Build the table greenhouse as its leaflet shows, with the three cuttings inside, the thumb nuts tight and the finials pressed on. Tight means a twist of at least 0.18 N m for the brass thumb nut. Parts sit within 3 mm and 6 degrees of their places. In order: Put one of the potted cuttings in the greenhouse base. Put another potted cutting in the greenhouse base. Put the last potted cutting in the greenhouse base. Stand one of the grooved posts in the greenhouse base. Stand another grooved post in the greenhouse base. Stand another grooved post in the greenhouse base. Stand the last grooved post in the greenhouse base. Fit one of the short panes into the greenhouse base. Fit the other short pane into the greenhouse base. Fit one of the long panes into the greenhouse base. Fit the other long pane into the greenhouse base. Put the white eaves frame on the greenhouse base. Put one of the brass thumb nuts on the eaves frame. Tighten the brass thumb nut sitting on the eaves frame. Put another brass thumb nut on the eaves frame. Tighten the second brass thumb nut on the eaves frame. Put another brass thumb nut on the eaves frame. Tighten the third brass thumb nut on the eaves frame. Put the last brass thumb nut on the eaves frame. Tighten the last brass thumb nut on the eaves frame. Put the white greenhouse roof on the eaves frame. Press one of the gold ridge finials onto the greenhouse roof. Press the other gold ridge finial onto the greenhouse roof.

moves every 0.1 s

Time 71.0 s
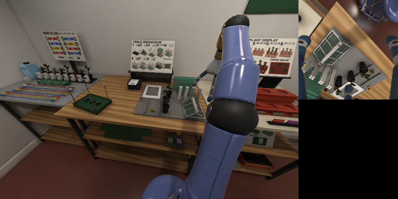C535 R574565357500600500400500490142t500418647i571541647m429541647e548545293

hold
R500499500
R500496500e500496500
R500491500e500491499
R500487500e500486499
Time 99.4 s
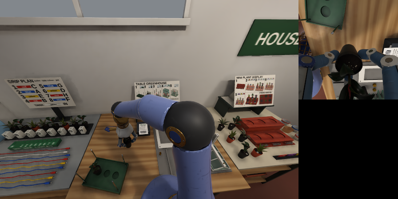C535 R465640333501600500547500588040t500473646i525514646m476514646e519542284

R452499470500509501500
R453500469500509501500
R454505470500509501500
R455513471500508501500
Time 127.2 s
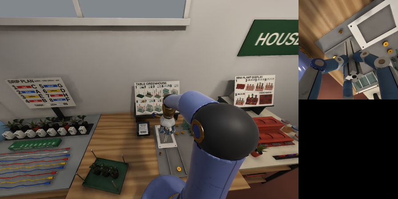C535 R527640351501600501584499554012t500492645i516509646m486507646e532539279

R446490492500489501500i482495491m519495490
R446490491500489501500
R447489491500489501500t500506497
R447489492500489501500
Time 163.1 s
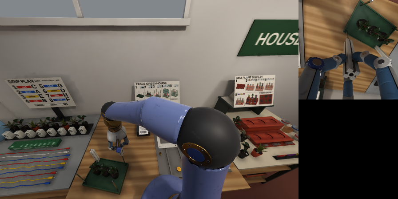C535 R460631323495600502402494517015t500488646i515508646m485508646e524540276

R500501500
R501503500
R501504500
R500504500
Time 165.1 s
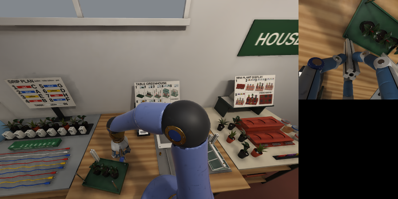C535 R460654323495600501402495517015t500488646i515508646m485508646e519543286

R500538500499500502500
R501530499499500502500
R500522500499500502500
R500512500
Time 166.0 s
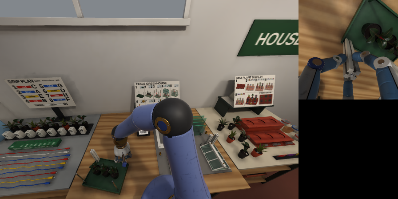C535 R460667323492600500402493517015t500488646i515508646m485508646e514547294

R499505499t501504498
R499508499t501504498
R499509499t501504498m521496490
R500508500t501504498
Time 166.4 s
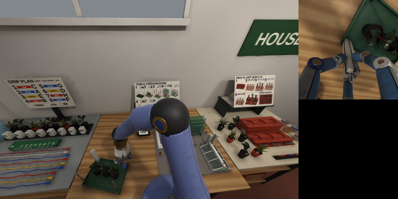C535 R459670323492600500402493517015t500488646i515508646m485508646e513548295

R500506500500499500500t501504498
R500504500t501504498
Rt501504498
R500501500t501504498
hold
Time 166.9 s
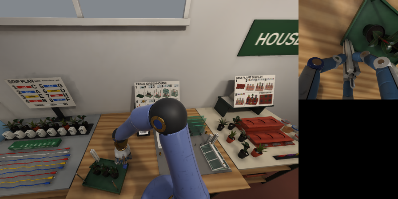C535 R460671323492600500402492517016t500487646i516508647m485507647e512549296

Rt500503499i484495493m515495493
Rt500501500i494499498m506499498
R500500500t500499500i501500500m500501500
Rt500499500i501501500m499501500
R500497500t500498500i501501500m499501500
R500487500t500497500i501502500m498502500
R501474500t500493500i504503500m496503500
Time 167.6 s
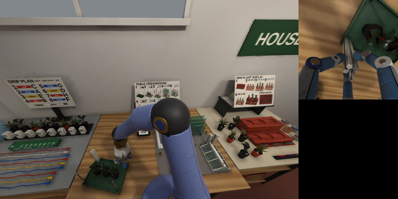C535 R460667323492600500402492517021t500484646i518510647m482509647e514548295

R504460501500501500500t500489500i508506499m493505499
R508452502500504500500i506504500m495504500
R522458505499512499500t500494501i503502500
R537471509498519499500
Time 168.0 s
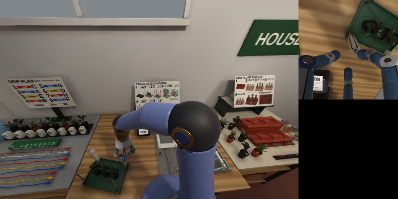C535 R466650325492600501404493529037t500474646i524514647m477513647e522542283

R548485513497524499500
R553495514497527499500t500499500
R554499514498528499500
R554500513498528498500
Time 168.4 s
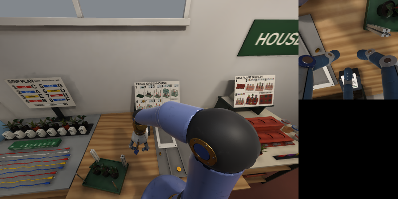C535 R488647331493600500423494563038t500473647i524514647m477513647e529539274

R555500513498529498500
R555500514498529498500
R555500514498528498500
R554500514499528498500
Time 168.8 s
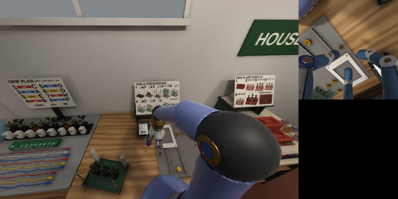C535 R512647337494600500456498590038t500473647i524514647m477513647e532538272

R554501514499528498500
R555501513499528498500
R555500514499528499500
R554500514499528499500
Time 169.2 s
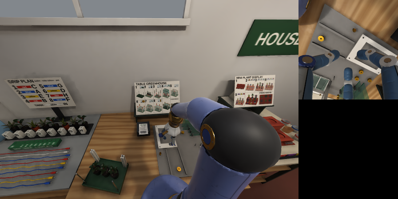C535 R535647343495600500496500600038t500473647i524514647m477513647e535539274

R554500514499528498500
R555500514499528498500
R555500514499529498500
R555501514499529498500
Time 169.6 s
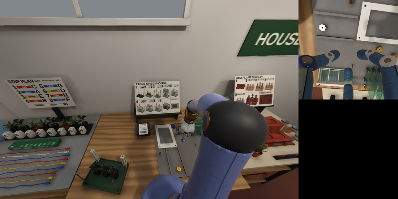C535 R558647349496600500538502593038t500473647i524514647m477513647e539540282

R554501513499528498500
R554500513500528498500
R554500514500528498500
R554500514500528498500
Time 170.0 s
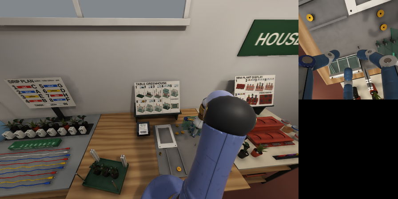C535 R581647354497600500572502569038t500473647i524514647m477513647e546544292

R554501514500528498500
R554501513500528498500
R554501513500528499500
R552503513500527499500
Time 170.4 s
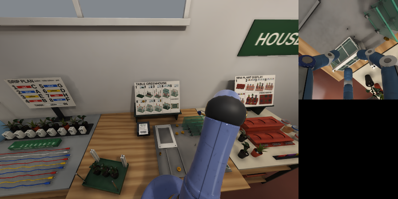C535 R604647360498600499594502534038t500473647i524514647m477513647e554551303

R546513512500523498500
R536523510501519498500
R521526506501511499500
R508522502501504499500
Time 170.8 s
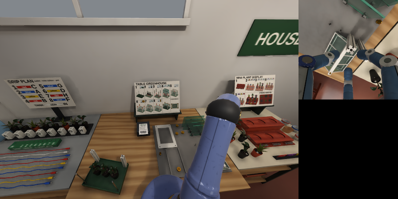C535 R617656363499600500599501511038t500473647i524514647m477513647e563561312

R500513501
hold
hold
hold
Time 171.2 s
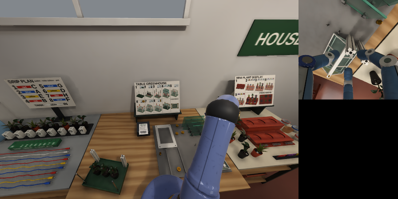C535 R617658364500600500599500511038t500473647i524514647m477513647e563562313

R500511501500501500500
R501522502
R501528502500501500500
R500528501500501500500
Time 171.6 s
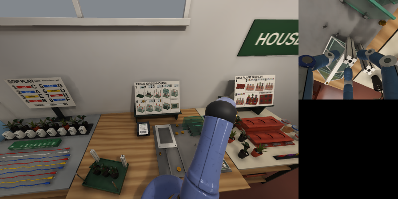C535 R617668364500600500600500510038t500473647i524514647m477513647e565565316

R500524500
R500519500
R500510500
hold
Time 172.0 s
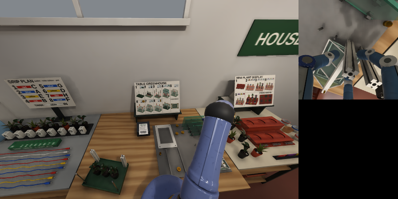C535 R618674364500600500600500509038t500473647i524514647m477513647e567568318

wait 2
Rt500505500i496498500m505497500
hold
R500500500t500505500i496498500m505497500
Rt500505500i496497500m505497500
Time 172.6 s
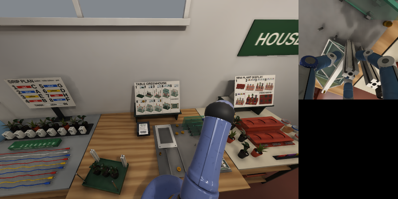C535 R618674364500600500600500509029t500478647i520512647m481511647e566568318

Rt500505500i496497500m505497500
Rt500505500i496497500m505497500
Rt500505500i495498500m503498500
Rt500505500i500501500m501500499
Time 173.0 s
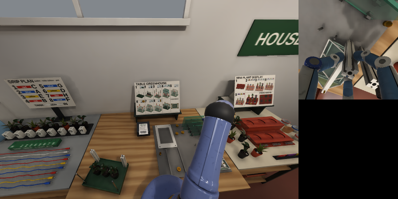C535 R618674364500600500600500509021t500483647i518509647m484508648e566568318

Rt500505500
Rt500505500i500501499
Rt500503498i491495496m509495496
Rt500507496i484491493m515492493
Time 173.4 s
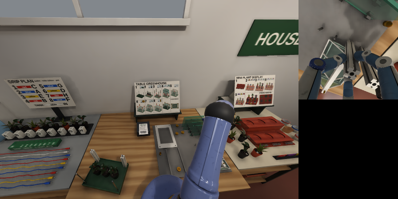C535 R618674364500600500600500509017t500488647i518510647m485509647e566568318

Rt500510493i479488489m519489489
Ri481491490m518492490
hold
hold
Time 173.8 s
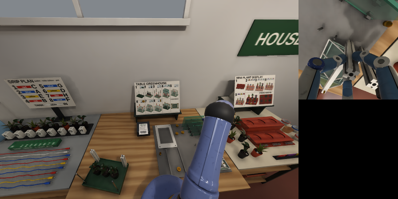C535 R618675364500600500600500509014t500489645i516507646m486506646e566568318

R500486500i482493491m519493491
R500471500
R500458500
R500449500
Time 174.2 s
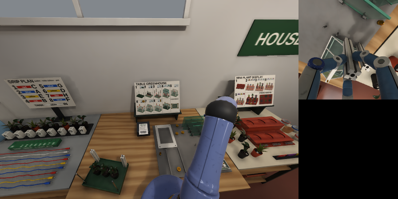C535 R618661365500600501600500509013t500489645i516508646m486506647e564564315

R500445500
R498445500
R493447500
R485449500499499500500t500509496i481493491m519494490
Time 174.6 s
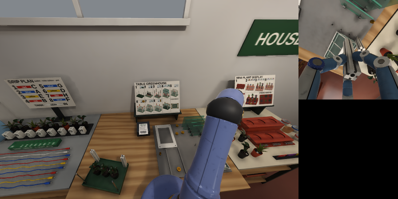C535 R615638364500600501600500510013t500489645i516508646m486506647e560557309

R473456500499498500500
R461466501499497500500
R452479501500496500500i480493490
R447489501500496501500
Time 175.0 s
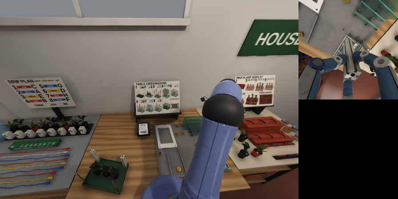C535 R598625365501600501599499515013t500489645i516508647m486507647e551549301

R445496501499496501500
R446499501499496501500
R445500502500495501500
R445499501500495500500
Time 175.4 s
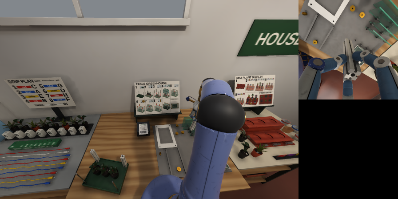C535 R574625365500600500598500521013t500489645i516508647m486507647e542544294

R445499501499496500500t500508496i480494490m520494490
R445500501499496501500
R446500500500495501500
R446499498500495501500
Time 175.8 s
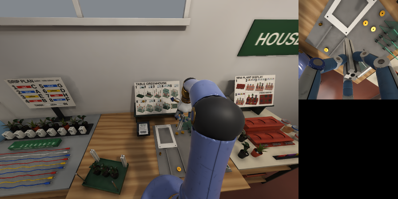C535 R551624365501600500596499528014t500490645i516509647m486507647e536542288

R445499496500494501500
R446500494500493501500
R446500492500493501500
R447500490500493501500
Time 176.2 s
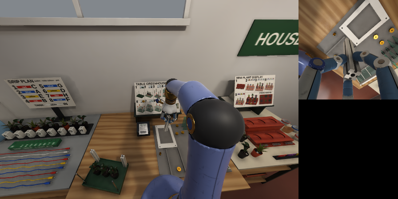C535 R527625362500600500593500537014t500490645i516509647m486507647e532541284

R447500488500492501500
R448499487499491501500
R448499485499491500500
R448500483500491500500
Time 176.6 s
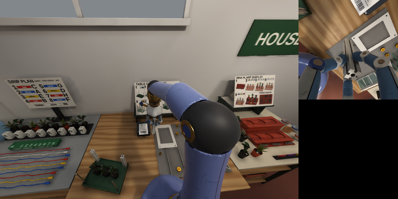C535 R504624356501600500587499549014t500490645i516509647m486507647e528540281

R448500481500490501500t500507496m520495489
R449500481500489501500
R450500480500489501500
R450499478500489501500
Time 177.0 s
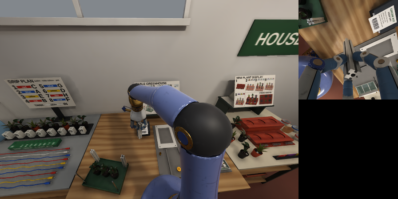C535 R482625347500600500578500563014t500490645i516509647m486507647e524540280

R451499477500489501500t500506497i479495489
R451500477499489501500
R451500476499488501500
R452499475500488501500
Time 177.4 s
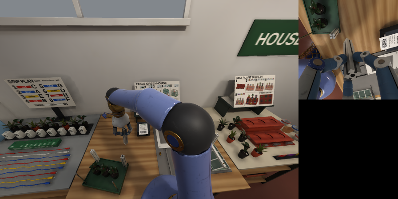C535 R461624337500600500566500575014t500490645i516509647m486507647e519542282

R453500473500488501500
R453500472500488501500
R453500472500487501500
R454500471500487501500
